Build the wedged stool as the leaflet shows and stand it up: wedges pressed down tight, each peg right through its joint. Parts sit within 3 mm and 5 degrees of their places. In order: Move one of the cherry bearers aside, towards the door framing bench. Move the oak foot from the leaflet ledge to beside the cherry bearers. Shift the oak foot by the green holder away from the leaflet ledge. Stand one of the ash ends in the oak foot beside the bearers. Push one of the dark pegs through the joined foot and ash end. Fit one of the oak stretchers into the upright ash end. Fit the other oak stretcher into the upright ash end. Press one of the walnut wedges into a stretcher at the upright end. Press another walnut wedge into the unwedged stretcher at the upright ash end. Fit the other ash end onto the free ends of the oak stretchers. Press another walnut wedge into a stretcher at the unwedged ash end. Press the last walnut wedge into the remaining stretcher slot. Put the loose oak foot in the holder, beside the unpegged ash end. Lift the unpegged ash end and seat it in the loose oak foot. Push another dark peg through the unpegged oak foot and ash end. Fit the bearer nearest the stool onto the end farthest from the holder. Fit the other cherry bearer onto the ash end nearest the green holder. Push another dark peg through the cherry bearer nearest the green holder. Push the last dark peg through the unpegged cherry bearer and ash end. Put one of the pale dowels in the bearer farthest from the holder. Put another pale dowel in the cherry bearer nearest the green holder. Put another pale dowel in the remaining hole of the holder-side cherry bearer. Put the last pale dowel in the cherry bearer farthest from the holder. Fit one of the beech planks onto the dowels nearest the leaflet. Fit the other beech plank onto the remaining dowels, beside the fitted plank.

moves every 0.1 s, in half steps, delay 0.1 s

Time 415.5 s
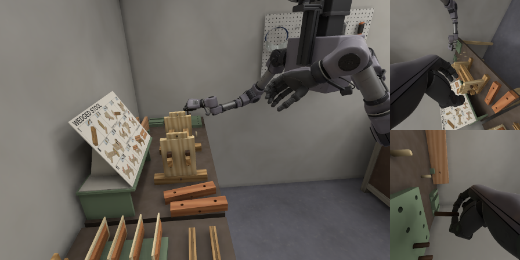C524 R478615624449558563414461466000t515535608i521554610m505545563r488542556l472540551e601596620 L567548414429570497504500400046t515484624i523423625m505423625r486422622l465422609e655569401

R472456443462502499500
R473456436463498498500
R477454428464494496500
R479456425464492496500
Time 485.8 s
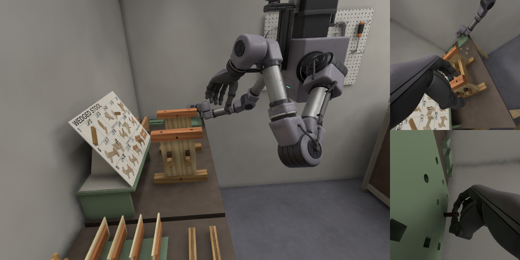C524 R484637657491563577403476508000t515534608i522555609m505543574r489540565l473537559e587598594 L524550432475597496528503404056t515489624i524418626m505418626r486417621l464417609e573571380

Rt501504498m500500497r500500497
Rt501505499i500496499m500500497r500500497l500500498
Rm500500497r500500497l500500498
Rm500500497r500500497l500500498
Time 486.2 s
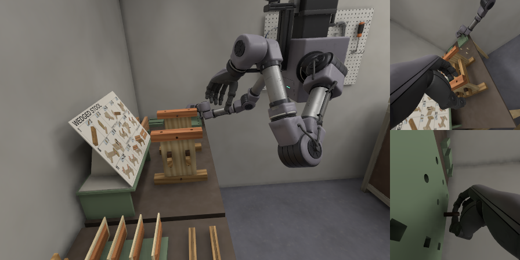C524 R484637657491563577403476508000t515535608i522555610m505543569r489540561l473538556e587598594 L524550432475597496528503404056t515489624i524418626m505418626r486417621l464417609e573571380

Ri500495497m500500497r500500497l500500498
R500498500
R500494500m500500497r500501498l500501498
R500488500
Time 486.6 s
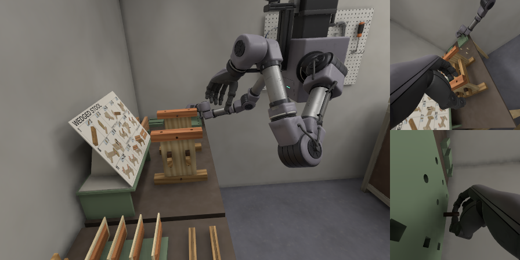C524 R484636657491563577403476508000t515535608i522555609m505543566r488540558l473538553e588598594 L524550432475597496528503404056t515489624i524418626m505418626r486417621l464417609e573571380

R500474500
R500462500i500495498m500501498r500501498l500501499
R500458500
R500460500
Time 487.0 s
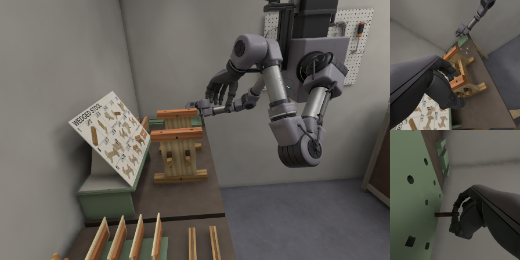C524 R484629656491563577403476508000t515535608i522554610m505544563r488542556l472539552e589597596 L524550432475597496528503404056t515489624i524418626m505418626r486417621l464417609e573571380

R500470500t501505498m500501499r500501500l500501499
R500480500
hold
hold
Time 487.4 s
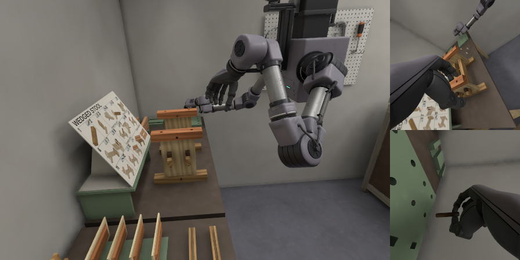C524 R484624656491563577403476508000t515535608i522554610m505545563r488543556l472540551e590596598 L524550432475597496528503404056t515489624i524418626m505418626r486417621l464417609e573571380

R500500500
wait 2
B498505500
B495515500
B493526500
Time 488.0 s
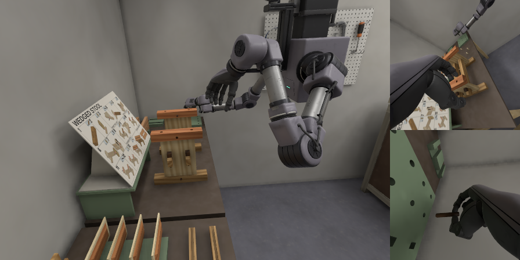C524 R484624656491563577403475508000t515535608i522554610m505545563r488543556l472540551e591596595 L525550431475597496528503404056t515489624i524418626m505418626r486417621l464417609e573571377

B490536500
B488544500
B486552500
R501502498 B484558501
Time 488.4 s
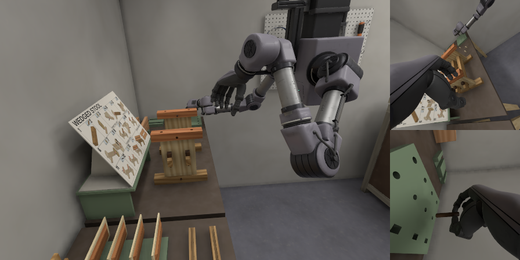C524 R490624639491563577403476508000t515535608i522554610m505545563r488543556l472540551e597596577 L530550415475597496528503404056t515489624i524418626m505418626r486417621l464417609e579571359

B483561501
B483562500
B482564500
B483561500
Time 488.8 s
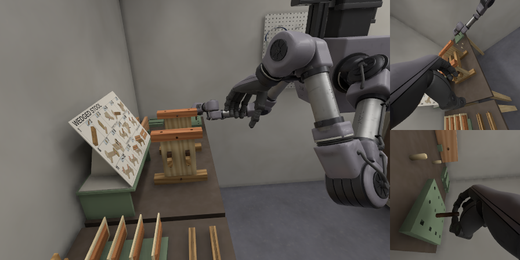C524 R499624612491563577403476508000t515535608i522554610m505545563r488543556l472540551e606596549 L539550387475597496528503404056t515489624i524418626m505418626r486417621l464417609e589571331

B484557500
B485552500
B488545501
B490537501
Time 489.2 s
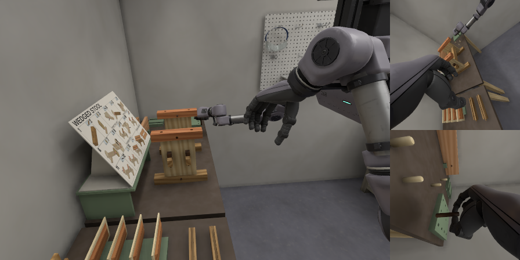C524 R507625587491563577403476508000t515535608i522554610m505545563r488543556l472540551e613596526 L547550363475597496528503404056t515489624i524418626m505418626r486417621l464417609e597571308

B492528500
B495518500
B498508500
hold
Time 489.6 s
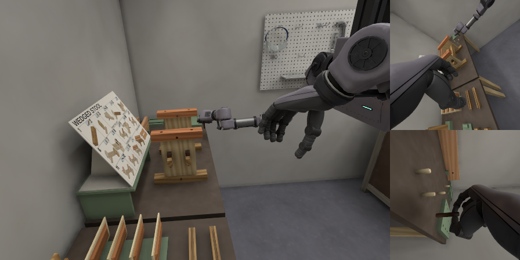C524 R510625576491563577403476508000t515535608i522554610m505545563r488543556l472540551e616596518 L551550352475597496528503404056t515489624i524418626m505418626r486417621l464417609e600571300

hold
hold
hold
R491490495497500503500
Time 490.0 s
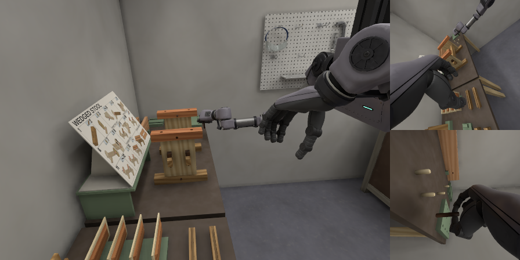C524 R510624576491563577403476508000t515535608i522554610m505545563r488543556l472540551e616596518 L551550352475597496528503404056t515489624i524418626m505418626r486417621l464417609e599571300

R482474490492500506500
R467452480484502513500
R453434471477500518500
R447422464473498519500
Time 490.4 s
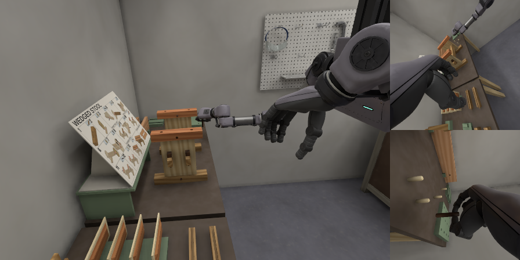C524 R504617573486568572405469511000t515535608i522554610m505545563r488543556l472540551e612595518 L551550352475597496528503404056t515489624i524418626m505418626r486417621l464417609e599571300

R450418460475496518500
R449416455473494517500
R452416452473492517500
R459418450474490515500
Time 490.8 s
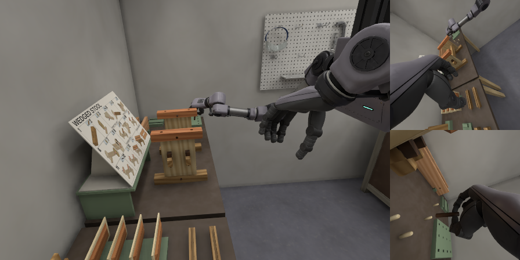C524 R493600563474579556410460515000t515535608i522554610m505545563r488543556l472540551e603591517 L551550352475597496528503404056t515489624i524418626m505418626r486417621l464417609e599571300

R461418447477486515500
R465418445478484513500
R471416442480484512500
R476416441483482511500
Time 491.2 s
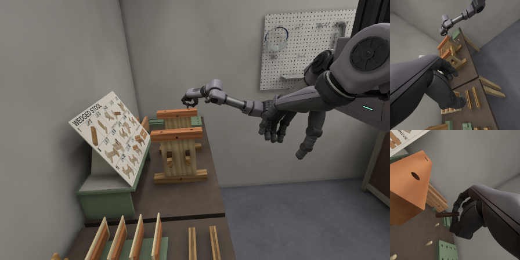C524 R484582550460583538413453513000t515535608i522554610m505545563r488543556l472540551e596587517 L551550352475597496528503404056t515489624i524418626m505418626r486417621l464417609e599571300

R479418441483480511500
R483416439484478510500
R487418437487478510500
R491428435487476510500
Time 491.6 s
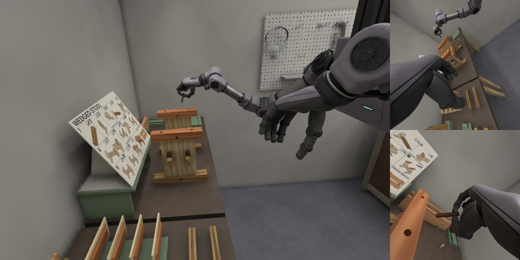C524 R479563536449583522416447506000t515535608i522554610m505545563r488543556l472540551e589582516 L551550352475597496528503404056t515489624i524418626m505418626r486417621l464417609e599571300

R491446433485474508500
R488484433484474507500
R485520427479474509500
R485548425475476508500
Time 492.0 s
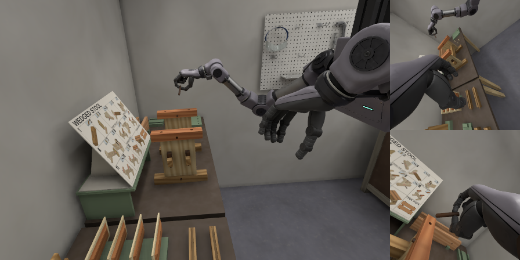C524 R476555520441581501419442497000t515535608i522554610m505545563r488543556l472540551e587583514 L551550352475597496528503404056t515489624i524418626m505418626r486417621l464417609e599571300

R486558423472476505500
R489562426471478507500
R495560428470480508500
R500558432465482507500
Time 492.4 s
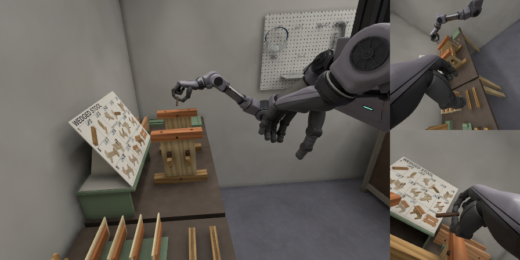C524 R474567502439575475423436496000t515535608i522554610m505545563r488543556l472540551e592590509 L551550352475597496528503404056t515489624i524418626m505418626r486417621l464417609e599571300

R501554436465486507500
R505550441466488506500
R508548444465490505500
R511546449462494505500
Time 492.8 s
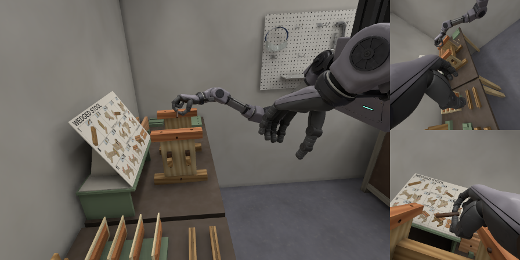C524 R474578487440562450426433505000t515535608i522554610m505545563r488543556l472540551e597596503 L551550352475597496528503404056t515489624i524418626m505418626r486417621l464417609e599571300

R510544454463496503500
R503544456469498503500
R496540458475500502500
R490530465483500501500
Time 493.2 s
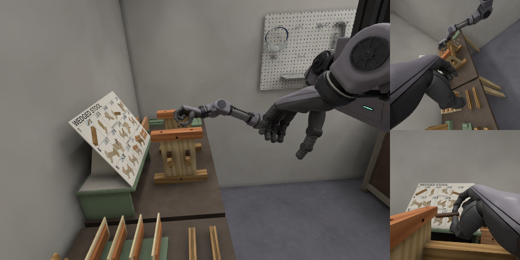C524 R476587476439546435428434521000t515535608i522554610m505545563r488543556l472540551e601601496 L551550352475597496528503404056t515489624i524418626m505418626r486417621l464417609e599571300

R486518476
R489508488
R497502497500500500500
hold
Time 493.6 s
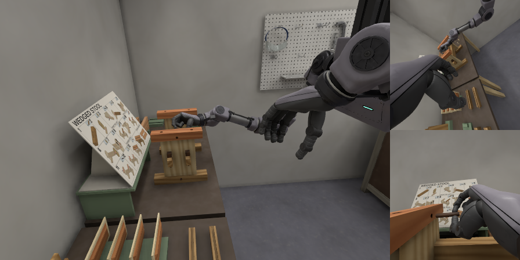C524 R473591472439542433428435524000t515535608i522554610m505545563r488543556l472540551e600602493 L551550352475597496528503404056t515489624i524418626m505418626r486417621l464417609e599571300

hold
hold
R501498496
R501500493497500500500
R502500491
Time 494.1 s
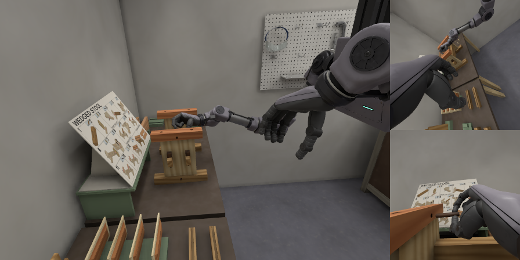C524 R474591471439542433428435524000t515535608i522554610m505545563r488543556l472540551e600602492 L551550352475597496528503404056t515489624i524418626m505418626r486417621l464417609e599571300

R502500491
R502500488
R502500488
R501500490
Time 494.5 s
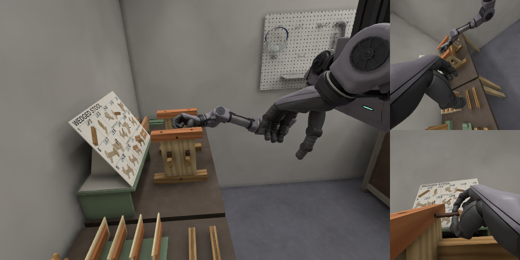C524 R474591469439541432428435525000t515535608i522554610m505545563r488543556l472540551e600603490 L551550352475597496528503404056t515489624i524418626m505418626r486417621l464417609e599571300

R501500493
R501500496
hold
hold
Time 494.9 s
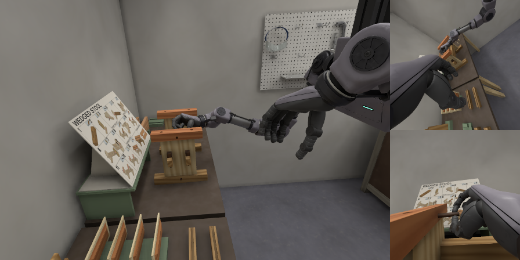C524 R474591468439541432428435525000t515535608i522554610m505545563r488543556l472540551e600603489 L551550352475597496528503404056t515489624i524418626m505418626r486417621l464417609e599571300

hold
R500500497
R500500494
R499500492
R501500490
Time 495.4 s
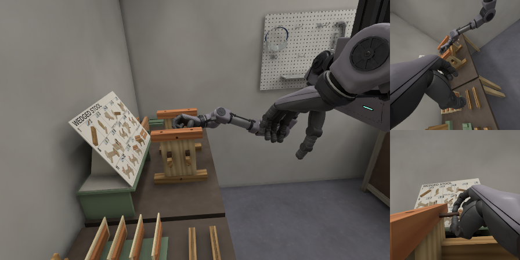C524 R474591467439541432428435525000t515535608i522554610m505545563r488543556l472540551e600603488 L551550352475597496528503404056t515489624i524418626m505418626r486417621l464417609e599571300

R501500490
R501500490497500500500
R499500489
R499500489
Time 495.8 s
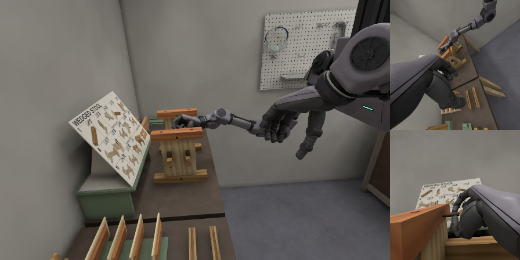C524 R474591464439540432428435526000t515535608i522554610m505545563r488543556l472540551e600603486 L551550352475597496528503404056t515489624i524418626m505418626r486417621l464417609e599571300

R501500490
R501500490
R501500490
R501500493
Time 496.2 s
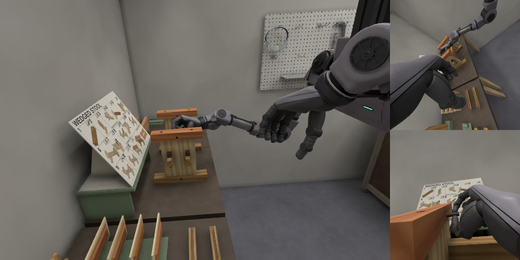C524 R474591462439540432428435526000t515535608i522554610m505545563r488543556l472540551e600604484 L551550352475597496528503404056t515489624i524418626m505418626r486417621l464417609e599571300

R500500497
hold
R500500500
hold
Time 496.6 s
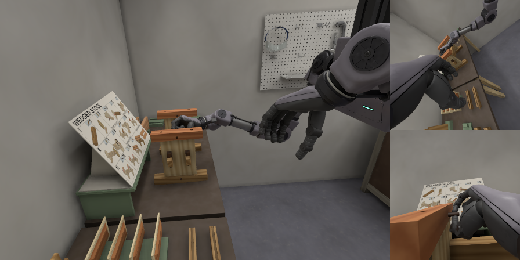C524 R474591462439540432428435526000t515535608i522554610m505545563r488543556l472540551e600604484 L551550352475597496528503404056t515489624i524418626m505418626r486417621l464417609e599571300

Rt502504498i500497499
Rt501501499i500499499
Rt500499500i500500499
Ri500500499
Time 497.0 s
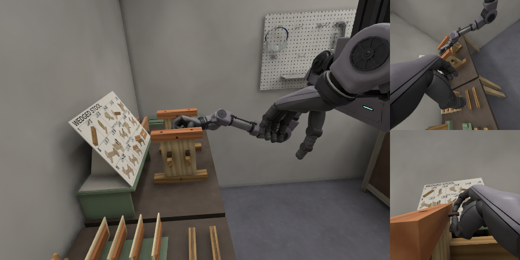C524 R474591462439540432428435526001t515534608i522555610m505545563r488543556l472540551e600604484 L551550352475597496528503404056t515489624i524418626m505418626r486417621l464417609e599571300

Rt500499500i500501500
Rt500499500i500501500
Rt500497500i500503500
Rt500494500i501507500m500499503r500499503l500499502
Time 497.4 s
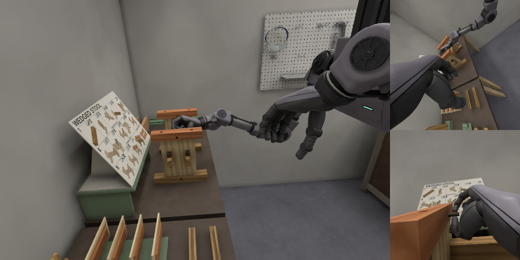C524 R474591462439540432428435526003t515533608i522557610m505545563r488543556l472540551e600604484 L551550352475597496528503404056t515489624i524418626m505418626r486417621l464417609e599571300

Rt500496500m500498507r500498506l501498505
Rt500499500m500498507r500497507l501498506
Ri500501500m500500506r500499505l500499505
Rt501501500m500500505r500500504l500500504
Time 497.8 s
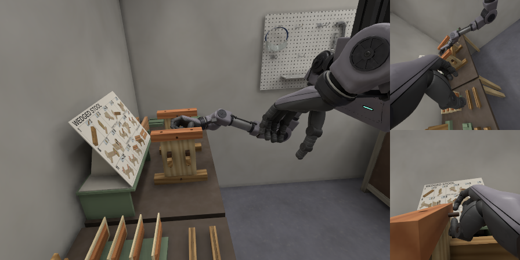C524 R474591462439540432428435526008t515529608i522563610m505543570r489540563l473538557e600604484 L551550352475597496528503404056t515489624i524418626m505418626r486417621l464417609e599571300

hold
Rm500500502r500500502
hold
R499500502
R499500510
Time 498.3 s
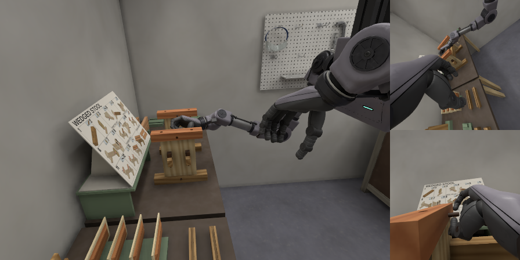C524 R474591462439540432428435526008t516530608i522563610m505543574r489540566l473538559e600604484 L551550352475597496528503404056t515489624i524418626m505418626r486417621l464417609e599571300

R500500518
R506508521
R513516516
R516518506
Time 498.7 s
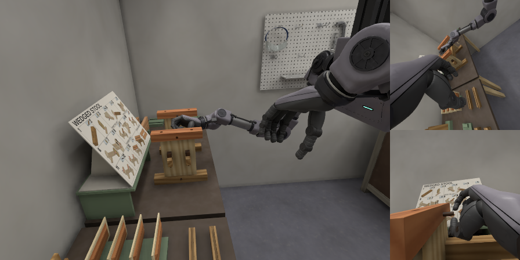C524 R475592466439540432428435526008t516530608i522563610m505543574r489540566l473538559e602604488 L551550352475597496528503404056t515489624i524418626m505418626r486417621l464417609e599571300

R514512493
R507506485
R503502484
R500500484
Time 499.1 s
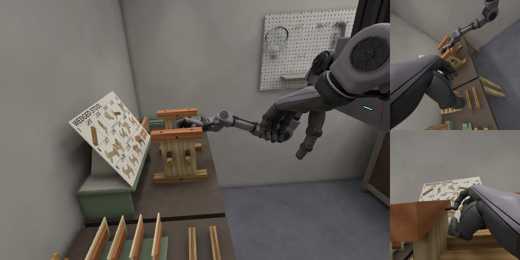C524 R477594463439540432428435526008t516530608i522563610m505543574r489540566l473538559e604605486 L551550352475597496528503404056t515489624i524418626m505418626r486417621l464417609e599571300

R500500484
R502500486
R501500493
R500500503
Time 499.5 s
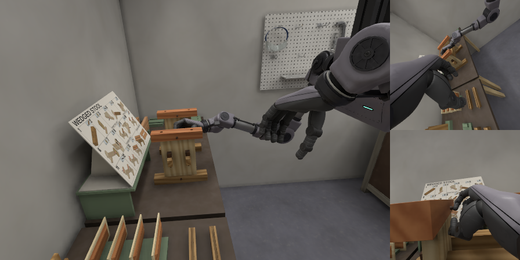C524 R478594461439540432428435526008t516530608i522563610m505543574r489540566l473538559e604606483 L551550352475597496528503404056t515489624i524418626m505418626r486417621l464417609e599571300

R500500513i500499500
R499500520
R498500522
R498498514
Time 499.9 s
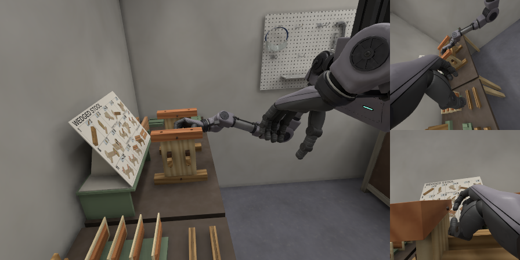C524 R477594464439540432428435526008t516530608i522562610m505543574r489540566l473538559e604605487 L551550352475597496528503404056t515489624i524418626m505418626r486417621l464417609e599571300

hold
R500500500
hold
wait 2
R500500506
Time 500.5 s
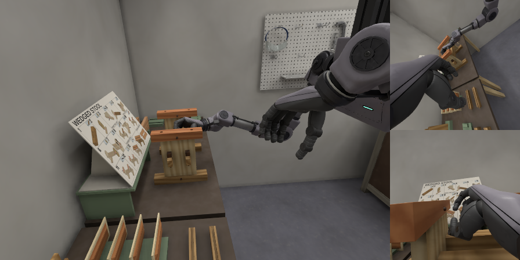C524 R477594465439540432428435526008t516530608i522562610m505543574r489540566l473538559e604605487 L551550352475597496528503404056t515489624i524418626m505418626r486417621l464417609e599571300

R499500510
R498500514
R498500514
hold
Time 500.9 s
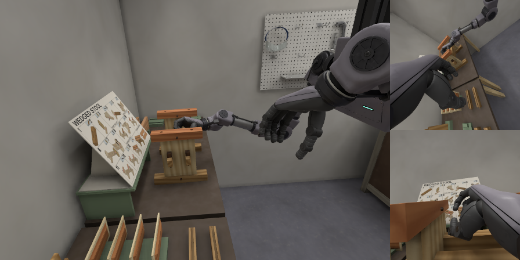C524 R477594468439540432428435526008t516530608i522562610m505543574r489540566l473538559e604604490 L551550352475597496528503404056t515489624i524418626m505418626r486417621l464417609e599571300

R500500503
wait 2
Ri500501500
Rt512507503i501509504m500501506r500499501
Rt533522501i503532510m500510531r500500518l500499506
